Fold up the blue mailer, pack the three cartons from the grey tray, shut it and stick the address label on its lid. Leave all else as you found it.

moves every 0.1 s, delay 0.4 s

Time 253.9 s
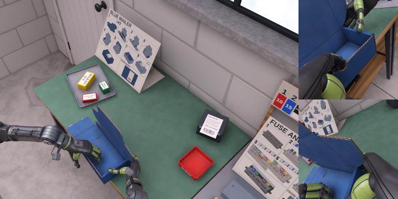C551 R470775387424539552562522575086t509498625i521599625m504598625r487599622l472599605e475756269 L435790393510597478403504476076t514498624i521408626m504406625r488408622l472406608e333761414

R518496477504502493500t515504501i500488500r500489500l500490504 Lr500501501
R515494480504502492500t510506500i500488500m500488500r500488500l500490502e500493479 Lm499508501r499501501
R514491485504503492500t504508500i500487500m500488500r500488500l500486501 Lm499507501r499501501
R513487492504503492500t502509500i500488500m500488500r500488500 Lr499501501
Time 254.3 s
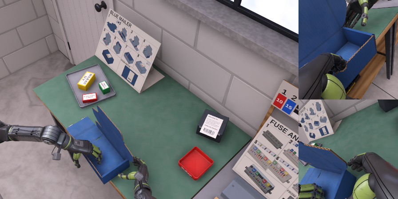C551 R480775380424540552563522575074t502506624i521596625m504594626r488597622l472597606e476754266 L435790393510597478403504476075t514498624i521408626m504409625r488409621l472406608e333761414

R512483500503504493500t501510500i500488500m500493500r500488500l500489500 Lm499506501r500500501
R511479507502504493500t500509500i500495500m500495500r500495500l500497500
R509478511502504493500t500502500i500496500m500496500r500495500l500496500
R505485509501503495500t500503500m500497500 Lm499505501
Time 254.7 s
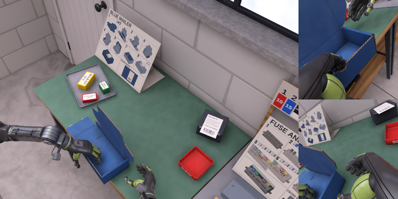C551 R487772373431545557567510573050t515513624i521579625m504578626r488581622l472581610e476752257 L435790393509597478403504476074t514498624i521408626m504410625r487409622l472406608e333761414

Ri500497500
Ri500499500 Lm499505500r500499500
R499499500 Lm499504500
R498499500
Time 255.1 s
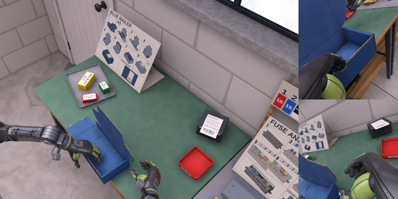C551 R492765375439549562572501570035t515522625i521571625m504572625r488573622l472575610e478749258 L435790393510597478403504476075t514498624i521408626m504410625r487408622l472406608e333761414

R492500498500505500500
R485501497500509500500 Lm499504501
R479499506500507500500 Lm499503501r500499500
R476499515500503500500
R473500508
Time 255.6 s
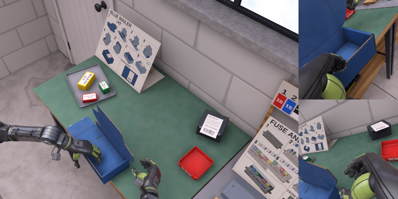C551 R492764376440550563572500569032t515523625i521570625m504570625r488571622l472573610e478748258 L435790393509597478403504476075t514498624i521408626m504409625r487408622l472406608e333761414

R471501493
R468501491 Lr500499501
R464500500500501501500 Lm499502502
R466498512500506500500
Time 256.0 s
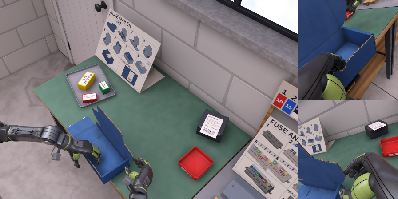C551 R485764378446550568578500562032t515523625i521570625m504570625r488571622l472573610e477750257 L435790393509597478403504476075t514498624i521408626m504409625r487408621l472406608e333761414

R471497521500512500500i501496500
R479497525501516500500i501495499
R487497525501517500500i501496500 Lm499501502
R493498522500518500500i500498500
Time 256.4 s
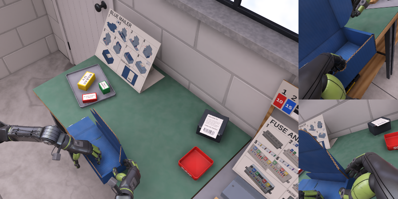C551 R472764377447550569579500561033t515523625i520573626m504570626r488571622l472573610e473755255 L435790393509597478403504476075t514498624i521408626m504409625r487408621l472406608e333761414

R497500520500518500500 Lm499502501r500499500
R499501519500518501500i500501500e472516535
R501501518500518501500i500502500
R503502518499518500500i500503500e480506534 Lm499502501
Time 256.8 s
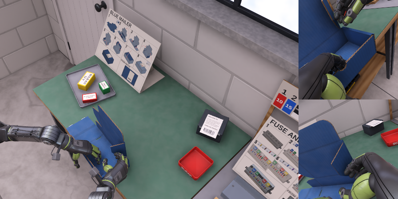C551 R463763386463550579591499543031t515523625i521568625m504570626r488571622l472573610e460771268 L434790393509597478403504476075t514498624i521408626m504408625r488407622l472406608e333761414

R503503518499517500500e488501532
R503501513500511500500i500503501e495499521
R501500504500503500500i500503501
R498500491500494500500 Lm498502502r499500501
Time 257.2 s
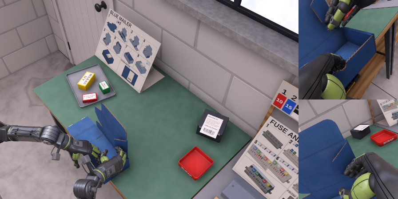C551 R464763394485549586599500517030t515523625i521567625m504570626r488571622l472573610e447778283 L434790393509597478403504476075t514498624i521408626m504408625r488407622l472406608e333761414

R494501480500486500500i500502500e511500469 Lr499501501
R494501475499482500500e516497460
R496500475500482500500i500502500e522491459
R500500478500482500500 Lr500501500
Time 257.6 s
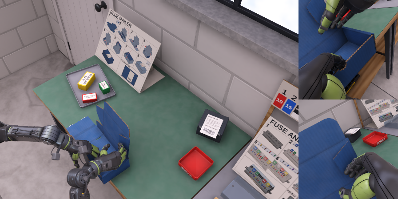C551 R465763399500550587600500501031t515523625i521569625m504570626r488571622l472573610e444779291 L434790393510597478403504476075t514498624i521408626m504408625r488407621l472406608e333761414

R503502480500482500500 L497510498
R508501482500482500500 L497501498
R512501482499482500500i500499500 L497488498m499502501
R516500482499482500500 L498472499
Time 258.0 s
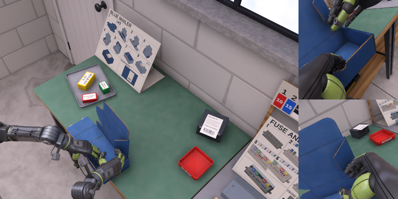C551 R462763391483550585598500520032t515523625i521571625m504570626r488571622l472573610e451777276 L434790393510597478403504476075t514498624i521408626m504408625r487407622l472406608e333761414

R516498482499482500500t500496500i500503500m500505500r500505500l500504500 L498459501t501496500i500504500m501503499r500504500l501504501e513483514
R502494477495484495500t500484500i500516500m500517500r500516500l500516500 L495460507498498501500t501488500i500511500m501511499r500511500l501512502
R483491474489486490500t500479500i500521500m500519500r500518501l500520498 L491466515496495500500m501511499r500511500l500510501
R470492479486487487500m500516500r500516500 L486475526495492499500t500489500i500511500m501512500r500511500l500513500
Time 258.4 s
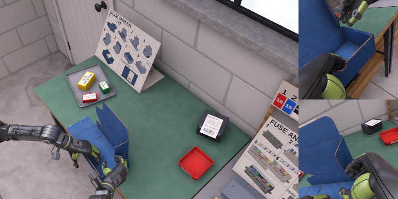C551 R464764381459550576588500548032t515523625i521571626m504570626r488571622l472573610e464766261 L434788393507597477403501476075t514498624i521408626m503409627r487407622l472406608e334760415

R469493489486487485500l501506498 L481483535493490499500t500490500i500510500m500506500r500510500l500504500
R470495504486487484500r500504499e515492532 L480487540492489499500i500505500m500505500r500505500l500505500
R471496517487487484500 L480489541492488499500t500498500i500505500m500504500r500505500l500503500
R472497525488487483500 L481494538492487499500i500502500m500501500
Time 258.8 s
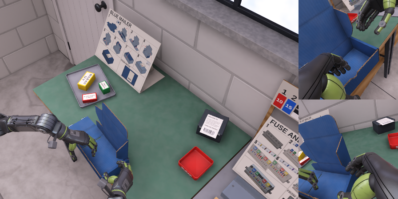C551 R466763373446556563575499566050t515515625i521580626m504580626r488580622l472583610e476749251 L433774395506597475403499474061t515492625i521415626m503416626r487414622l473414609e336754420

R473499528488487483500 L480501532492487499500t500495499i500506499m500503499
R475505530490488484500 L478514523493487499500t500497500i500501500m500501500
R479513531491489485500 L478524514494487499500t500494499i500503499m500503499
R486524528493491488500 L486519506496491500500t500501500i500498500m501500500
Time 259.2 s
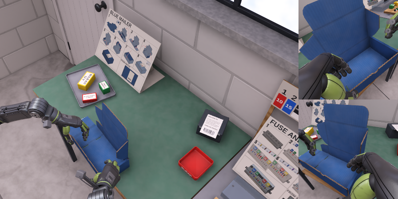C551 R452762371453581536559498581075t515502625i521592626m504591626r488592622l472593608e481745263 L424765412514593465410497457040t515481625i521425626m504425626r487425622l473423609e324748422

R492533524496494491500 L495507501m500499500
R497539514498497494500 Lm500499500
R500540504e492513499
R500533499
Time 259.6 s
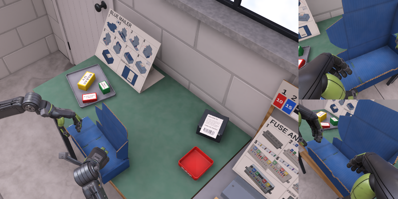C551 R443764381467593517545499589075t515502625i521592626m504591626r488592622l472594608e482744289 L417769422521589459418493443035t515478624i521429625m504427625r487427622l473425609e311745420

R500523499501500500500
R500518499
R500515499
R500510498
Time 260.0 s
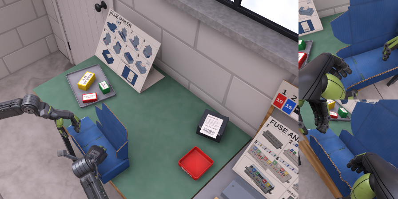C551 R440781390478597508537501593075t515502625i521592626m504591626r488592622l472594608e477749296 L414773423524588458421492439036t515479624i521428625m504427625r487427622l473425609e309745419

Rm500502501
Rm500503501
R500508498
Rm499503501
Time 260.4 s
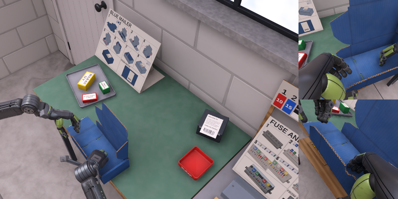C551 R440789390478597510537499593074t515502625i521592626m504591625r488592621l472594608e476752294 L414773423524588458421492439037t515479624i521428625m504427625r487427622l473425609e309745419

Rm499504501r499501501
L501499499
Rm499505502r499502501 L502499499
hold
Rm499506502
Rr499502500
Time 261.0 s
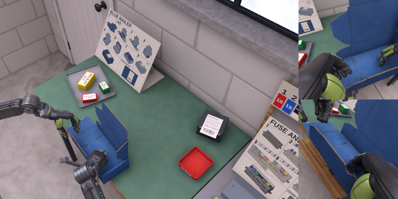C551 R440789390480597512537497593074t515502625i521592626m504590624r488592621l472594608e475753294 L414773423524588458421492439037t515479624i521428625m504427625r487427622l473425609e309745419

hold
R500509498m499507501 L501506500
R500511498r499502500 L502519500
R500513498 L505527502
Rm499508501 L510524507
L517515512
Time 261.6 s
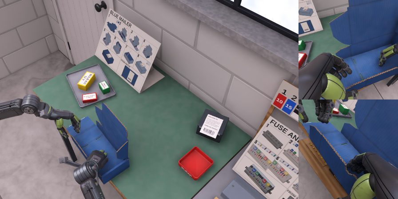C551 R440789390480597512537497593074t515502625i521592626m504590625r488592622l472594608e475753294 L415773423524588459421492439037t515479624i521428625m504427625r487427622l473425609e309745419

R501512498m499508502 L525506513
Rm499509502 L530501508
L532499499t500498500
L530499489t500497500
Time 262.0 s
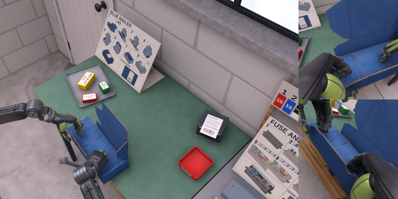C551 R440789390480597513537496593074t515502625i521592626m504591625r487593622l472594608e475753293 L416782424523588458421492439037t515479624i521428625m504427625r487427622l473425609e311749417

Rm500510502 L524500480t500496500
L516500473t501496500
Rr500501500 L507500468t502497500
Rm499511502 L501500472
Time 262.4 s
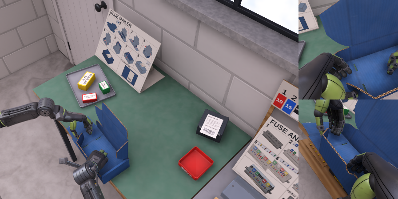C551 R440789390480597513537495593074t515502625i521592626m504591625r487593622l472594608e475753293 L426784427523588458421492439039t515481624i521428625m504427625r487427622l473425609e323754418

L499500485t503500500
Rm499512502 L499500506
L498500529t502503500
L494498546499501499500t501503500
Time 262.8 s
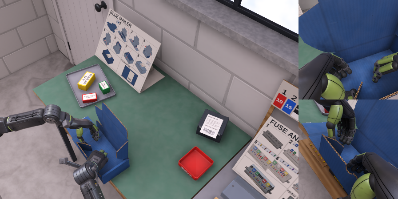C551 R440789390480597513537495593074t515502625i521592626m504590625r488593622l472594608e475753293 L435784418523588459421492439035t513478624i521428625m504427625r487427622l473425609e330758416

L489498551498504498500t499503500
Rm498513502 L483499550496508497500t499501500
L480499548494511497500
L486497546495511497500
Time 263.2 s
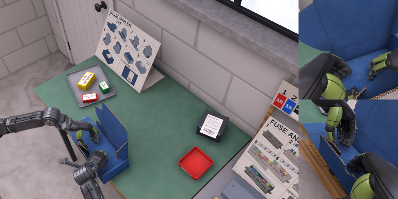C551 R440789390480597513537495593075t515502625i521592626m504591625r488593621l472594608e475753293 L434784417523588459421492439034t516477624i521428625m504427625r487427622l473425609e329758416

Rr499500501 L501495540496508497500
Rm498514502r500499500 L517495526498505498500
L528497506
L524500488500501500500
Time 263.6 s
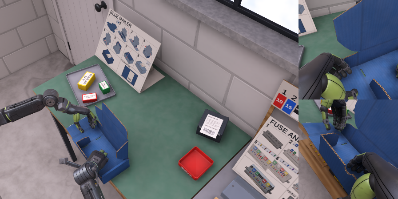C551 R440789390480597513537495593075t515502625i521592626m504591625r487593622l472594608e475753293 L427783438521584451415491448036t516479624i521428625m504427625r487427622l473425609e327752420

Rm499515501 L507502477
L492503472502499498500
Rm498516501 L487501470503497495500
L490501468505495494500
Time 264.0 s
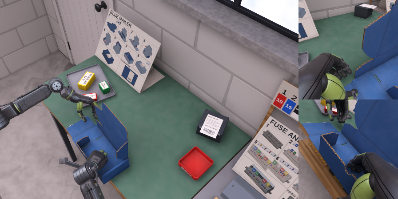C551 R440789390480597513537495593074t515502625i521592626m504590625r487593622l472594608e475753293 L432781448520581445410492456036t515479624i521428625m504427625r487427622l473425609e338749423

Rm498516501 L497502468507492492500i500501500
Rm498516501 L504502470509489491500
Rm498516501 L509502474509488492500i500502500
Rm498517501 L513501479509488492500
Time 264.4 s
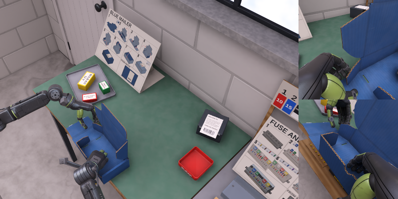C551 R440789390480597513537495593074t515502625i521592626m504591625r487593622l472594608e475753293 L432782438523582448411497455037t515479624i521427625m504427625r487427622l473425609e331753420

L517502484510488492500
Rm499517501 L522503487510488493500
L527504491510487493500
L524503495508489495500
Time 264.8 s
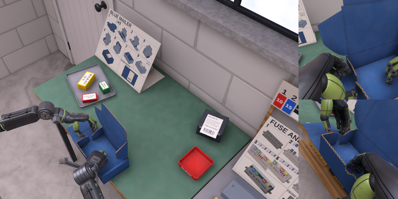C551 R440789390480597513537495593075t515502625i521592626m504591625r487593622l472594608e475753293 L433783426540585464419513442037t515479624i521427625m504427625r487427622l473425609e320758414

L514502499505494498500i501499500
L501497501499500502500t500500501
Rm498511501 L488488500493507507500i500499500m500499501
Rm498510501 L481478501489511509500
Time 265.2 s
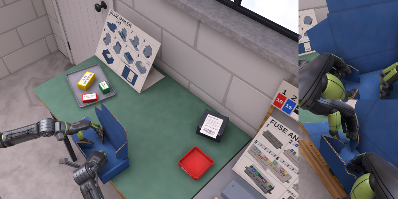C551 R440789390480597513537495593075t515502625i521592626m504592625r487593622l472594608e475753293 L442784420554583485433531432036t515479624i521429625m504427625r487427622l473425609e326771401

Rm498509501 L481472506486512509500
L482473513486510507500
Rm499508501 L480482521487507503500t500501499
Rm499507502 L477492527488505499500
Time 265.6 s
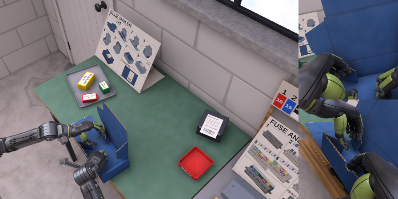C551 R440789390480597513537495593077t515502625i521592626m504596625r487593621l472594608e475753293 L442781419552584485433529432036t515479625i521429625m504427625r487427622l473425609e328771402

L474498531489503497500
Rm499506502 L478501526492501497500
L489501514
Rm499505502
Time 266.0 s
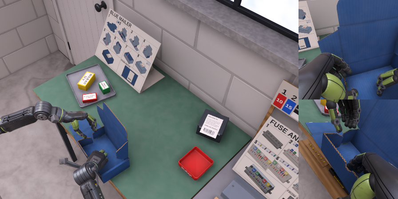C551 R440789390480597513537495593077t515502625i521592626m504596625r487593621l472594608e475753293 L433771423541583462422510438036t515479625i521428625m504427626r487427622l473425609e323758414

Rm499505501
hold
Rm499504501
hold
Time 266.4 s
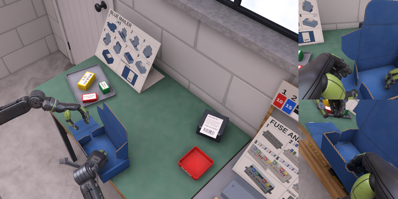C551 R440789390480597513537495593076t515502625i521592626m504595626r487592621l472594608e475753293 L424770433543576452421507439037t515479624i521428625m504427626r487427622l473425609e315754415

Rm499503502
hold
Rm499502502
hold
Rm499502502
Rm499501502 L501501502500500501500t500505500i500494500m500495499r500495500l500495500
Rr500501500 L503505508506501507500t500517500i500483500m500483499r500483500l500483499
L505510516512501515500t500517500i500483500m500483500r500482500l500483499
Rm499500502 L507511520515501519500i500488500
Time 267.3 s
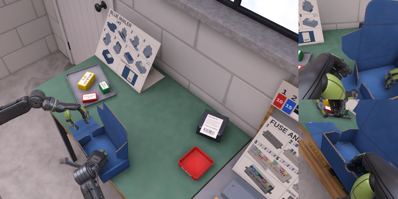C551 R441789391480597513537495593076t515502625i521592626m504594625r487592621l472594608e475753293 L425770433543576452421507439037t515479624i521428625m504427626r487427622l473425609e315754415

L507512522516501520500t500505500
Rm499500502 L507513521516502520500
Rm499500502 L507513521516502520500
Rm499499502r500501501 L508513520516502520500
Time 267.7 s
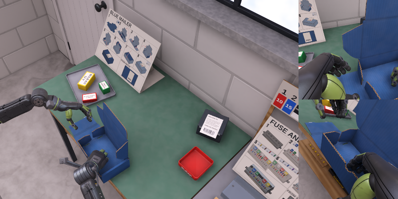C551 R441789391480597513537495593076t515502625i521592626m504594625r487592621l472594608e475753293 L425772435537582457420504440056t515488624i521417626m504417625r487417622l472413609e319752418

L507513519516501519500
L504515512511501512500
Rm498499502 L501516504
L499518499501500501500
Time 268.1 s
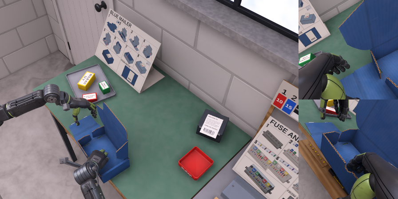C551 R441789391480597513537495593076t515502625i521592626m504593625r487592621l472594608e475753293 L427779446505598479419492442072t515497624i521410625m504410625r487408622l473408608e332748423

Rr500502500 L498517498
L495512496
Rm498498502 L491506493
L486506490499497501500
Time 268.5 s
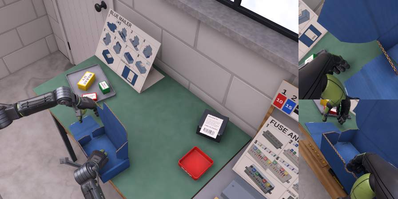C551 R441789391480597513537495593076t515502625i521592626m504593625r488592622l472594608e475753293 L428784452486599494420485442072t515497624i521410625m504410625r487408622l473408608e341747424

L483506489498493501500
Rm499498502r500499500 L482506489498491502500
L481506489498491502500i500503500
L480506489498490503500i500505500m500505500
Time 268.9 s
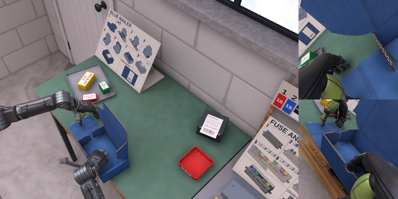C551 R441789391480597513537495593076t515502625i521592626m504593625r488594622l472594608e475753293 L426789451488599495420487441074t515497624i521407625m504408625r487408622l473408608e338749423

L480506489498490503500i500506501m500507501
L486506492i499506501m499508501
Rm497503502r499500499 L492506496m499509501
Li499506500m499511500
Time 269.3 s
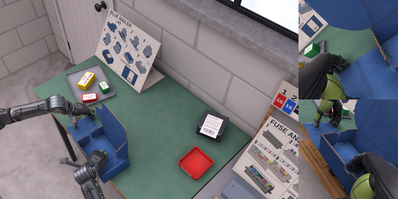C551 R440789391480597513537495593075t515502625i521592626m504591625r488594622l472594608e475753293 L421789448489599494426488434077t515497624i521406625m504405625r487408622l473408608e332750422

Rm496505502 Lm499511500
Lm498512500
Rm496507502r500500501 L494506497i499505501m498511501
Rm496508502 L492506495m498512500
